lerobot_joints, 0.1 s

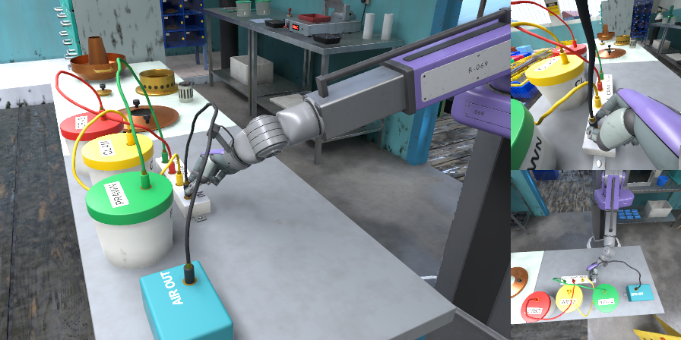R joints 20 75 159 -49 -48 133, 728 -354 58, 65 -18 -74, -36 -93 -10, 0, tips 17 41 122, 15 65 123, 7 32 70, -8 29 64, -18 31 56. Torso joints 697. Base. Camera 1084 356 521, -53 -70 -47, -80 60 0
{"j1.pos": 20.0, "j2.pos": 74.6, "j3.pos": 158.5, "j4.pos": -48.5, "j5.pos": -47.6, "j6.pos": 133.0, "grip.pos": 0, "thumb_x.pos": 16.6, "thumb_y.pos": 40.7, "thumb_z.pos": 121.6, "index_x.pos": 15.4, "index_y.pos": 65.4, "index_z.pos": 122.7, "middle_x.pos": 7.1, "middle_y.pos": 32.3, "middle_z.pos": 70.0, "ring_x.pos": -7.9, "ring_y.pos": 28.8, "ring_z.pos": 63.5, "little_x.pos": -17.5, "little_y.pos": 31.1, "little_z.pos": 56.3, "t1.pos": 697.4, "forward.pos": 0.0, "left.pos": 0.0, "turn_left.pos": 0.0}

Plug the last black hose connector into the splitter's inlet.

{"j1.pos": 20.0, "j2.pos": 74.2, "j3.pos": 160.8, "j4.pos": -48.5, "j5.pos": -47.4, "j6.pos": 133.3, "grip.pos": 0, "thumb_x.pos": 18.6, "thumb_y.pos": 66.2, "thumb_z.pos": 107.6, "index_x.pos": 20.5, "index_y.pos": 36.1, "index_z.pos": 112.7, "middle_x.pos": 7.0, "middle_y.pos": 32.2, "middle_z.pos": 69.8, "ring_x.pos": -8.1, "ring_y.pos": 29.4, "ring_z.pos": 62.2, "little_x.pos": -16.9, "little_y.pos": 31.2, "little_z.pos": 57.0, "t1.pos": 697.0, "forward.pos": 0.0, "left.pos": 0.0, "turn_left.pos": 0.0}
